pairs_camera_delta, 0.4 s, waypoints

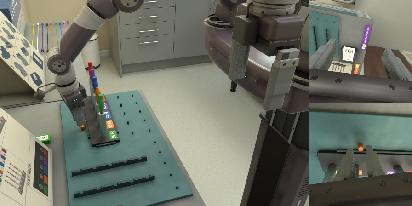R -253 54 1003, 11 80 60, -52 -46 72, 25. L 163 -29 491, -1 85 53, 30 51 -81, 94. Base. Camera 644, 1 -84 -54

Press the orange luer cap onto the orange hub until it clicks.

R: position x=+0 y=+7 z=+4 rotation rx=-0.1 ry=-0.4 rz=+0.1 | L: position x=+0 y=+0 z=+0 | base forward=+0 left=+0 turn_left=+0.0
